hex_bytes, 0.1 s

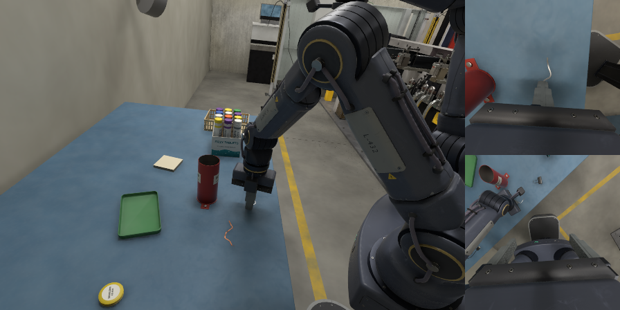R 253 122 649, 0 100 0, 63 0 77, 110. L 95 492 579, 0 100 0, 96 0 -28, 0. Camera 504, 5 50 87, 100 -9 0

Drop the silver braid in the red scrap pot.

8008008008008008000008007FF7C1800800800FFF
